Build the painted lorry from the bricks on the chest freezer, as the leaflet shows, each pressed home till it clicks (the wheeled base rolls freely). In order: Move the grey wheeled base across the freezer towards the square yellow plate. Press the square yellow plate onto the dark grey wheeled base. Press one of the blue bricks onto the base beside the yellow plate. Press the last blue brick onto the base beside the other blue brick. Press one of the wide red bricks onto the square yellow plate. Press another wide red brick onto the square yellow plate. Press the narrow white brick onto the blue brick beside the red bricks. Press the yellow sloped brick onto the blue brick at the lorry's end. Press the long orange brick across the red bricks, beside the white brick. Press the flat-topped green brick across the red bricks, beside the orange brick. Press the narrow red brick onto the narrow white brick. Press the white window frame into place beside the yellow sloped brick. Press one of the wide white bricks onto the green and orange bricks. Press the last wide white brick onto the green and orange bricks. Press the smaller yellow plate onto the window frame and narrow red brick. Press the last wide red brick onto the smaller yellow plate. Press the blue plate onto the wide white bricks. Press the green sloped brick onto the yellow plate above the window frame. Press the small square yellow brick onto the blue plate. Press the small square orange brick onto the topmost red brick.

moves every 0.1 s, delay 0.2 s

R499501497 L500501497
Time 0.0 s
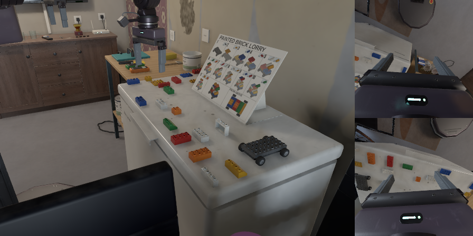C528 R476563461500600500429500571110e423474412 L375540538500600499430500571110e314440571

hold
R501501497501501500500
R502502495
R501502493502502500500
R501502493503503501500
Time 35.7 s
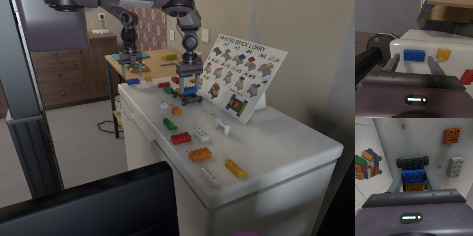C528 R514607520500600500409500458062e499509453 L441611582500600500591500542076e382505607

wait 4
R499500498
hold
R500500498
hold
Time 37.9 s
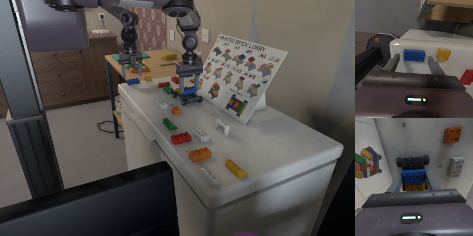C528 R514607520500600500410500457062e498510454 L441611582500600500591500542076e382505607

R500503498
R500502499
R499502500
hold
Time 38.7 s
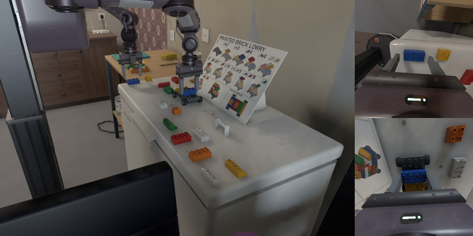C528 R513609521500600501410500456062e499509454 L441611582500600500591500542076e382505607

R499506498
R500508498
R500510498
R500512498
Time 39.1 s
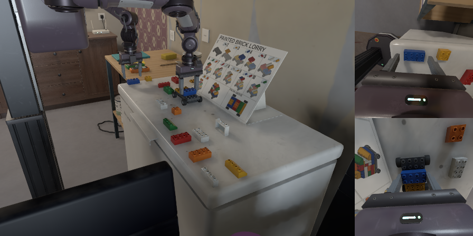C528 R513609521500600502410500456062e498510454 L441611582500600500591500542076e382505607

R500514498
R500514497
R500514497
R500515497
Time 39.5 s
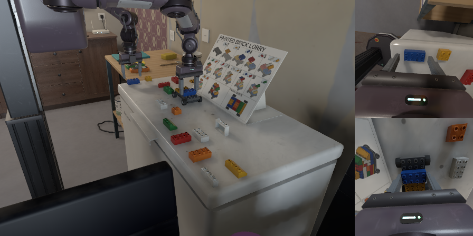C528 R513610521499600502410500456062e498510455 L440611582500600500591500542076e382505607

hold
hold
R500509497 L501504499
R500504497 L501508499500499500500
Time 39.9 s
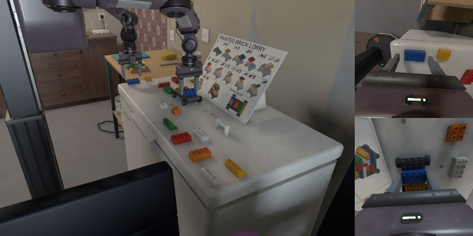C528 R513610521499600501410500456062e498511455 L440611582500600500591500542076e382505607

R500502497 L501511498
L499512498501499500500
L499510498
R499501499501500500513 L499508499500500500475
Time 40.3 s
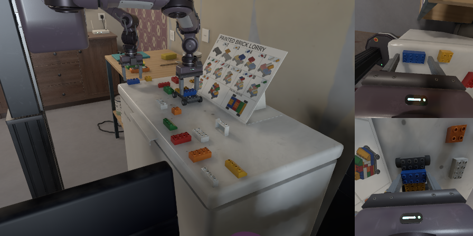C528 R514610521500600501410500456062e498510454 L441615582500600500590500543076e383507607

L499506499500500500500
L500504499
hold
hold
